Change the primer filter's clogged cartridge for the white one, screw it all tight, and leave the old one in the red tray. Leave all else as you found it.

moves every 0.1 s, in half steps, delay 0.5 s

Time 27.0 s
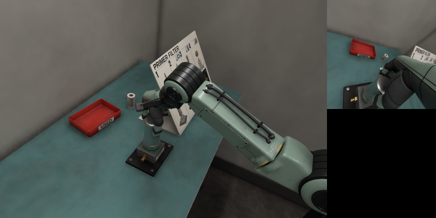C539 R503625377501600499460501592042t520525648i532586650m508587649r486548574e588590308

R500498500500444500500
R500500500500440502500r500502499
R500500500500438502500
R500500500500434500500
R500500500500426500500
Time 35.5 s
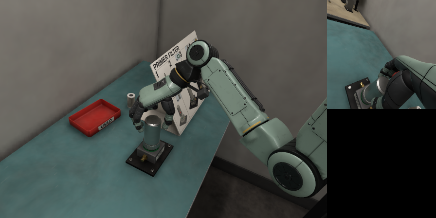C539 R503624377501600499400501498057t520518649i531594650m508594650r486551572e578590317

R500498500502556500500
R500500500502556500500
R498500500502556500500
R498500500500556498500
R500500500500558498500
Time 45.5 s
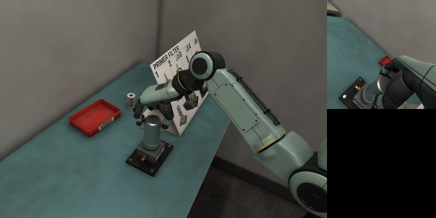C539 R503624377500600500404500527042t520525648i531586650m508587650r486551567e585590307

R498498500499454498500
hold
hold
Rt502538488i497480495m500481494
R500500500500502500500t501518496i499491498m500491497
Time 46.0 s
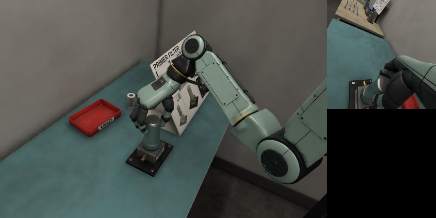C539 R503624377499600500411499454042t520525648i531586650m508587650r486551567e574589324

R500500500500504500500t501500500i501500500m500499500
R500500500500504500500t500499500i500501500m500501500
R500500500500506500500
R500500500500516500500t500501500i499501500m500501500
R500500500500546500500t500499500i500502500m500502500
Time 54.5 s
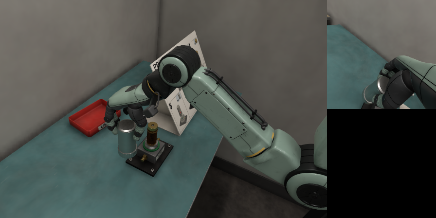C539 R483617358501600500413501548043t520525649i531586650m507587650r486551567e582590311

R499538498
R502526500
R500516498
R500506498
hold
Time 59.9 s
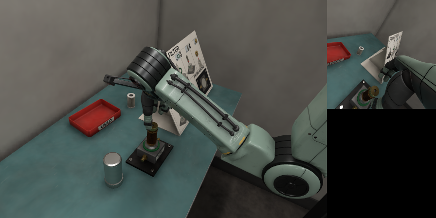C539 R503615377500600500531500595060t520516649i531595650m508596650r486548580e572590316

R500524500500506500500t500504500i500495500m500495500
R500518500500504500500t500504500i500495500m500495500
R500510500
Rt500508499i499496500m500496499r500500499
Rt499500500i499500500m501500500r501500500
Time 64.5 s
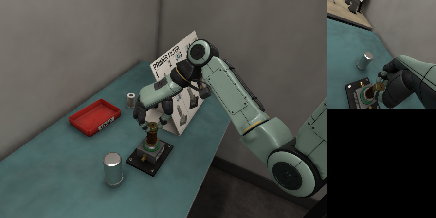C539 R503624377500600501402500478020t520536648i533575650m508576649r487552568e578590317

R498500500t501527490i496486495m499487494
Rt500507498i499497499m500497499
R498500500500502500500t500499500i500501500m500501500
R498500500500504500500
R500500500500508498500i500501500m500501500
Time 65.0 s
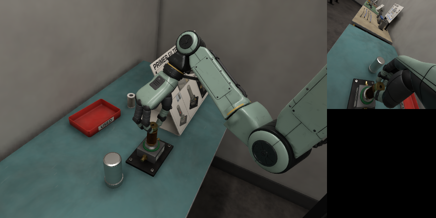C539 R503624378499600500418499443020t520536648i533575650m508576649r487552568e570588329

R500500498500516498500t500501500m500501500
R500502498500544500500t500498500i500503500m500504500
R500502498500574500500t499495500i499507500m500506500r500498504
R500500498500584500500i499507500r500497508
R500498498500580500500i499504500m500502500r500497508
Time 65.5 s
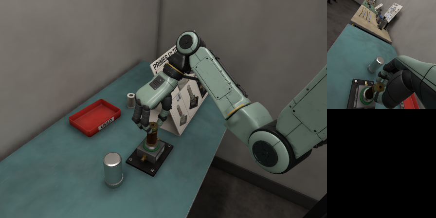C539 R503624378500600500416500445025t521532649i533577650m508577650r487552568e570588329

R500500498502574500500t499500500i499500500r500499506
R500502500502566500500r500499504
R500500500502562500500t500501500r500500503
R500500498502560500500
R500500498502558500500r500500501
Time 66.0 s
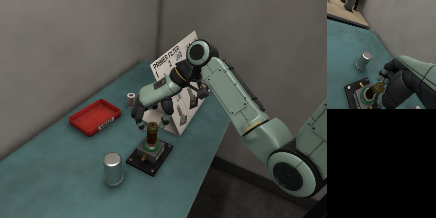C539 R503624377501600499400501499036t520528649i532584650m508583650r487549574e578590317

R500500500502556500500
R500500500500556500500
R500500500500556500500
R498500500502556499500
R498500500500558498500
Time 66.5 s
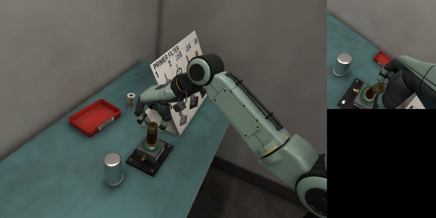C539 R503624377500600499418500557036t519528649i531583650m508583650r487549579e587590306

R500500500500562500500
R500500500500566500500
R498500500499570498500
R498502500499576498500
R498500500499570498500
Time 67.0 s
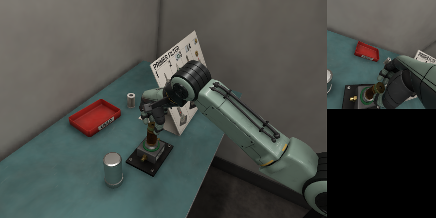C539 R503624377500600500460500591036t519528649i531583650m508583650r487548580e589590307

R498500500499540498500
R500500500
hold
hold
hold
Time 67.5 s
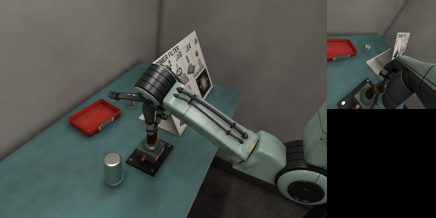C539 R503624377499600500526500597036t519528649i531583650m508583650r487548580e578590314

R500502500500500500500
R498502500
hold
hold
Ri500499500m500499500
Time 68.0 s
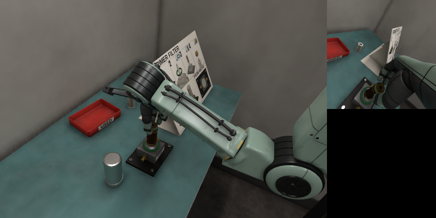C539 R503624377500600500536500593036t519528649i531583650m508583650r487548580e572590316

R500500500500498500500t500504500i500496500m500496500
R500500500500496500500t500505500i500495500m500495500
R502500500t500505500i500495500m500495500
R502500500500498500500t500504500i500495500m500495500
R500500500500496500500t500499500i500495500m500495500
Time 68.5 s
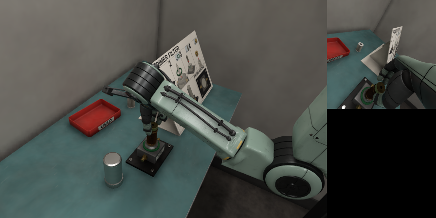C539 R502624377500600500536500593036t519528649i531583650m508583650r487548580e572590316

R500500500500494500500t500501500i500499500m500499500
R500500500500488500500t501517496i498493498m499493497r500500498
R500500498500460500500t503533488i497486494m499486493r500500496
R500500500500432500500t504544481i497479492m499480490
R502500500500426502500t504542482r500500496
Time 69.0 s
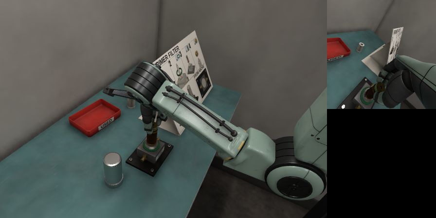C539 R503624377500600500534500594025t520532649i531577650m508577650r487548580e573590316

R502498500500430502500r500500497
R501498502501434502500i496479492m499480491r500500497
R500500502501438502500r500501497
R500498500501442502500
R502498500500442502500r500501497
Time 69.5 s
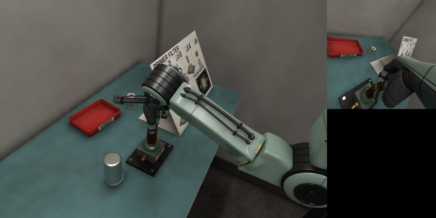C539 R503624377501600499497501600021t520535648i531575649m508576649r487548576e580590312

R501500502500444500500
R500500502500444500500r500501497
R500498502500444502500
R500498502500442502500
R500500502500440500500r500501499
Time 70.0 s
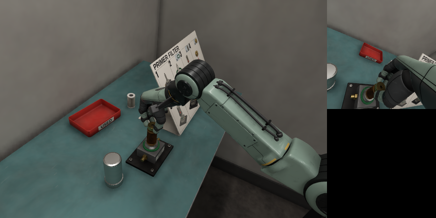C539 R503624377500600500440500580020t520536648i531575650m507575649r487549571e590590306

R500500502500438500500
R500498502500432500500
R500500502498426500500
R500500502498420500500
R500500502498412500500
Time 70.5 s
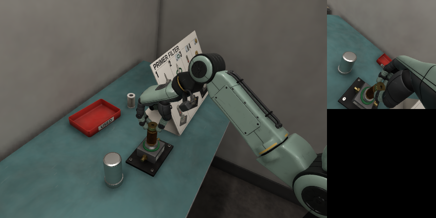C539 R503624377500600500407500537020t520535648i531575650m507575649r487551568e586590306

R498498501498424500500
R498498501498460500500
hold
hold
Rt501536486i497482494m500484493
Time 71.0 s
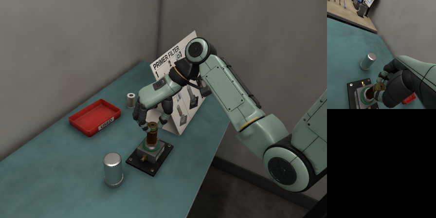C539 R503624377500600501405500467020t520535648i531575650m507575649r487551567e576590320

Rt500516496i499492498m500493498
R498500501500502500500t501500500i500501500m500499500
R498500500500504500500t500499500m500500499
R500500500500506498500m500501500
R500500500499516498500t500500499i500501500
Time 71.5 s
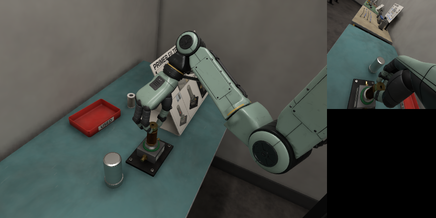C539 R503624377499600500417500444021t520535649i531575650m507575649r487551567e570588329

R500500500498546500500t500499500i500502500m500502500
R500500500500574500500t500495500i500506500m500506500r500499502
R502500499502582500500t499495500i500508500r500499506
R501498496502580500500t499497500i500505500m501504500r500499506
R500498498502574500500t499500500i500501500r500499507
R500500500502568500500r500499506
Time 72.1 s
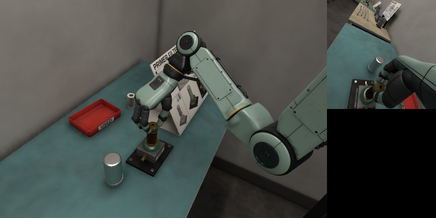C539 R503624377500600500414500449026t520532649i531577650m507577650r487551567e571589328

R500502500502562500500t500501500r500499505
R500500500502560500500t500501500i500499500r500499503
R500500500502558500500
R498500500502556500500
R499500498500556500500
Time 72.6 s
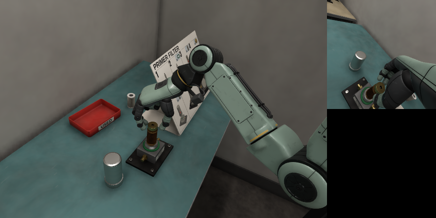C539 R503624377501600499402501519037t520527649i531585650m508583650r487550574e582590311

R500500500500556500500
R500500500502556500500
R498500500500558500500
R498500500500562498500
R500500500500564498500
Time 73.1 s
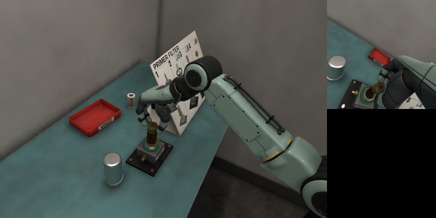C539 R503624377500600500428500570035t519529649i531583650m508583650r487548579e589590305

R498500500498570500500
R498500500498578500500
R500500500499570498500
R500500500499540498500
hold
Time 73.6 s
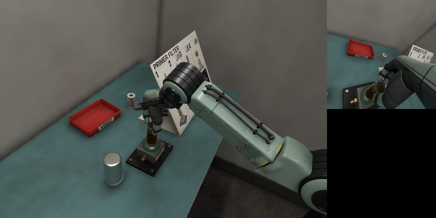C539 R503624377500600500477500597035t519529649i531583650m508583650r487548579e587590309

R500500500
hold
hold
Rt500501500m500499500
R500500500500498500500t500505500i500496500m500496500
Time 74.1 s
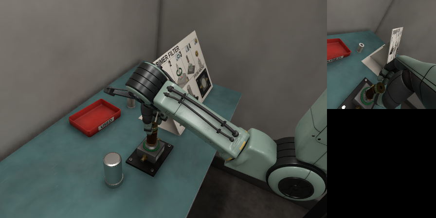C539 R503624377499600500536500593035t519529649i531583650m508583650r487548579e573590315

R500500500t500505500i500495500m500495500
R500500500500496500500t500505500i500495500m500495500
Rt500500499i500495500m500495500
R500500500500498500500t500499500i500495500m500499500
R500500500500496500500t500502500i500499500
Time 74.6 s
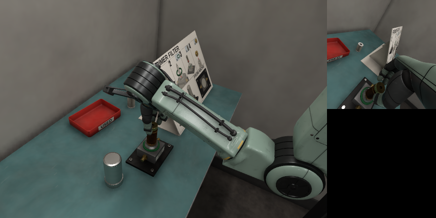C539 R503624377500600500536500593035t520529649i531583650m508583650r487548579e572590316

R500500498500488500500t501518496i499494498m500493497r500500499
R500500498500460500500t503533489i498487495m499485494r500500496
R500500500500430500500i498486495m499485494
R502498500500424500500t503534487i497484494m499483492r500500496
R502498500500430502500t503537485i497483494m499481492r500500497
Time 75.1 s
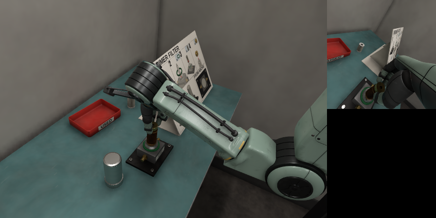C539 R503624377500600500534500594027t520531649i531577650m508578650r487548579e573590316

R501500502501434502500t503541482i497481493m499480491r500500497
R502498500501438502500m500480491r500501497
R502498500500442502500r500501497
R500498502500442502500r500501497
R500498502500442502500
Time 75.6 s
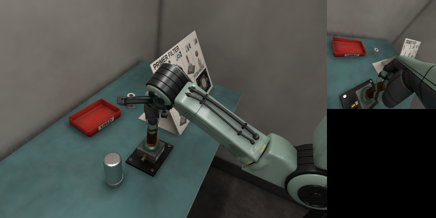C539 R503624377501600499490501599022t521535648i531575649m508577650r487548575e583590311

R500498502501444502500t502540482r500501498
R500498502502444500500
R500498502500440500500
R500498502498438500500r500502499
R497498503498438500500
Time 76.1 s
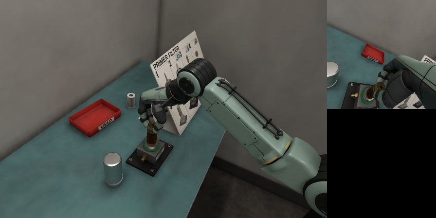C539 R503624377500600499436501577021t521535648i532574649m508576650r487549570e590590305

R498498501498432500500
R498498501500424502500
R498500501498418500500
R498498501498412500500
R498498501498428500500
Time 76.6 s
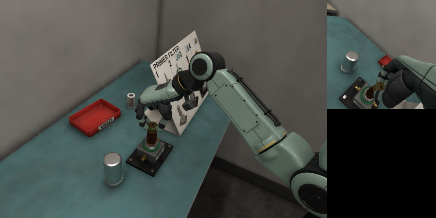C539 R503624377500600500405500530021t521536648i532575649m508577650r487551568e584590308

R498498501498464500500
hold
hold
Rt500533488i497485495m499483493
Rt500513497i499494499m500493498
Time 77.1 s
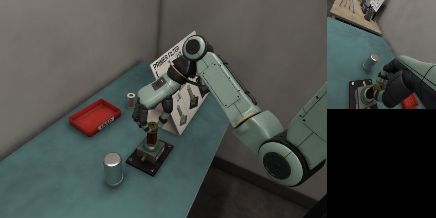C539 R503624377500600501409500458021t521535648i532574649m508577650r487552567e573589325

R496498501500502500500t500499500i500501500m501500500
R498500501500504500500m500501500
R498500500500506498500
R498500500499516498500t500501500i500501500m500501500
R500500500498546500500t500499500i500502500m500503500
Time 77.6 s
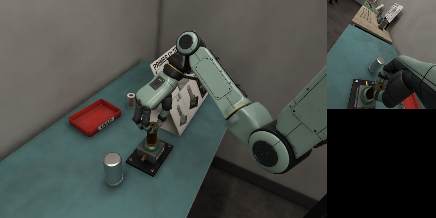C539 R503624377500600500417500444021t521535648i532575649m508577650r487552567e570588329

R500500500500576500500t499496499i499507500m500506500r500499503
R500500498502582500500t498496499r500498506
R501498496502580500500r500499506
R500500498502574500500t499500500r500499506
R500500500502566500500r500499506
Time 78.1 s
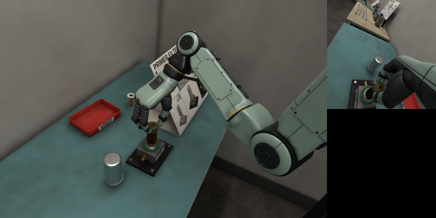C539 R502624378501600500411500454027t522531649i532577650m508578650r487552567e571589328

R500500500502562500500r500498505
R500500500502562500500
R500500498502560500500
R500500498502556500500
R500502500500556500500
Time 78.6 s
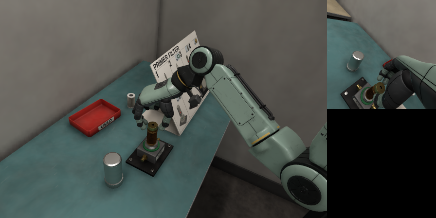C539 R503624377501600499403501525036t520528648i531583650m508584650r487550575e582590311

R498500501500558500500
R498500500502558500500
R500500500502558499500
R500500500500562498500
R498500500498566500500
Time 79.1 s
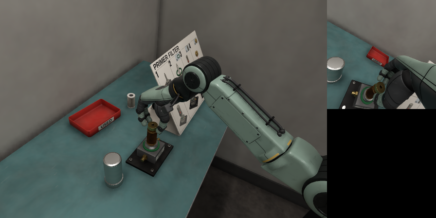C539 R503624377500600499432501574036t520528648i531583650m508584650r487548579e589590305

R498500500498570500500
R500500500499576498500
R500500500500568498500
R498500500500538498500
hold
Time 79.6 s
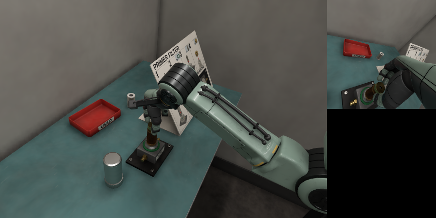C539 R503623377499600500485500599036t520528648i531583650m508584650r487548579e587590309

hold
hold
hold
R500500500498498500500m500498499
R500500500t499503500i499496500m500495499
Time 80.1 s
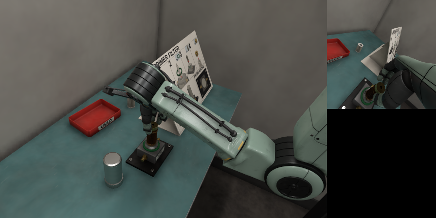C539 R502623377499600501537499593036t520528648i531583650m508584650r487548579e573590316

R500500500500498500500m500495500
Rt500503500i500496500m500496500
R500500500500496500500t500503500i500496500m500496500
Rt500503500i500496500m500495500
R500500500500496500500t500499500i500496500m500501500
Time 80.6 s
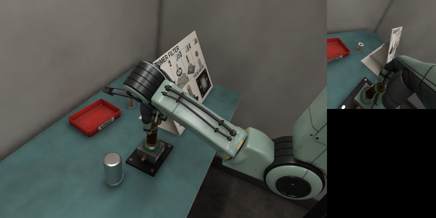C539 R503623377500600500536500593035t520529648i531583650m508583650r487548579e572590316

R500500500500488500500t501506499i500498499m500497499
R500500500500460500500t502523494i499491497m500490496r500500498
R500500500500432500500t503531490i498487496m499485494r500500496
R502500499500424502500t503533488i498486495m499484493
R502498500501430502500t503536485i497484494m499483492r500500497
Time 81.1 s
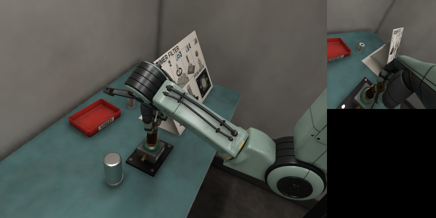C539 R503623377500600500533500594026t519532648i531577650m508577650r487548579e573590316

R500500502501434502500t503538483i497481493m500481491r500500497
R500500502500438502500r500500497
R500498502500442502500r500501497
R500498502501444502500r500501497
R500498502501444502500
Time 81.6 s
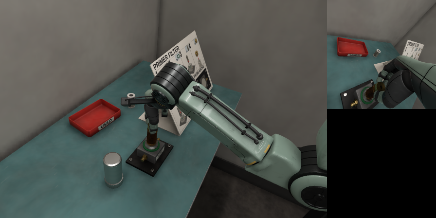C539 R503624377501600499483501599021t521535648i531576649m507576649r487548575e583590311

R498498501500442500500r500501497
R498498501500442500500
R498498501500442500500
R498498501498440500500t502539483r500502499
R498498501498438500500
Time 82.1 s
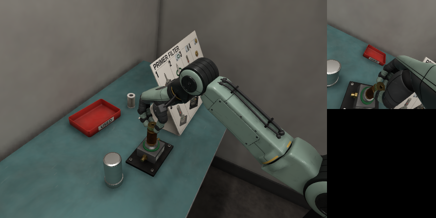C539 R503624377500600500432500573021t521535648i531575649m508576649r487549571e590590305

R498498501498432500500
R498500500498424500500
R498500500498418500500
R498498501498412500500
R498498501498428500500
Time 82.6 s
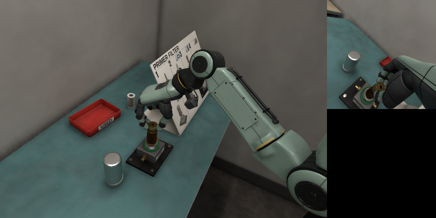C539 R503624377500600500403500525021t521535648i531575649m509576649r487552568e584590308

R498498500498462500500
R498498500
hold
hold
Rt500522493i498490497m499489496
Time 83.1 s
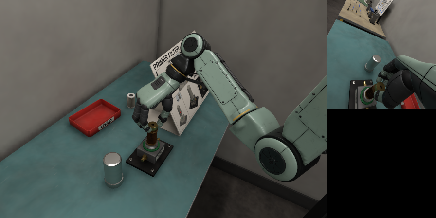C539 R503624377500600500412500452021t521535648i531575649m509576649r487552568e573589325

R498498500500502498500t500502500i500499500m500499500
R498498500500504498500t500499500i500501500m500501500
R498500500
R500500500498506500500t500501499i500501499m500501499
R500500500498516500500t500500499i500501500
R500500500500546498500t500497499i500505500m500505500
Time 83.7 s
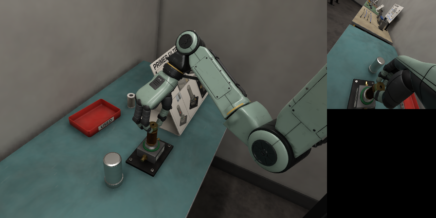C539 R503623377500600500418500443022t521535648i531575649m508576649r487552568e570588329

R500500498500576498500t499496500i499507500m500506500r500498505
R501500496502584500500i499507501m500504501r500497508
R501500496502580500500t499499501i499502501r500497508
R500500498502572500500r500499506
R500500502502566500500r500499504
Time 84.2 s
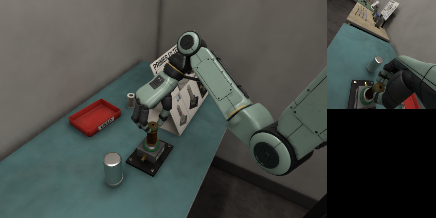C539 R502623378500600499411500454027t521531648i532578649m508578649r487552568e571589328

R500500502502562500500r500500503
R500500498502560500500
R501500496502558500500
R500500498502558500500
R500502500500558500500
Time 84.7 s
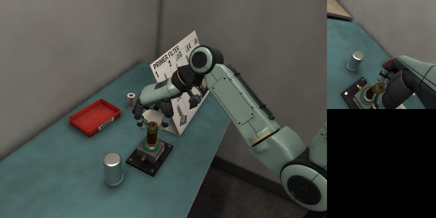C539 R503623377501600499403501525036t520528649i531584650m509583650r487549577e582590311

R498500501500558500500
R498500501500556498500
R500500500500558498500
R500500498500562498500
R498500500500566498500
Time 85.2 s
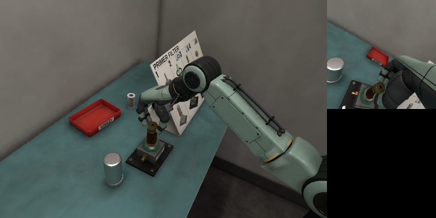C539 R503623377500600499433501574035t520528649i530583650m509583650r487549580e589590305

R498500500500570498500
R500500500500578498500
R500500500499570498500
R498500500499536498500
hold
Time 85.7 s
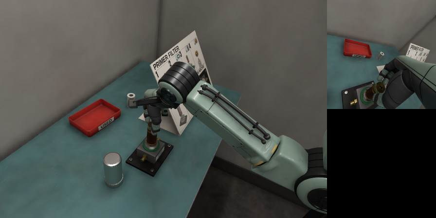C539 R503623377500600500484500599035t520528649i530583650m509583650r487549580e586590309

R502500499498500500500
hold
Rt500503500i500497500m500497500
Rt500505500i500494500m500495500
R500502500500498500500m500495500
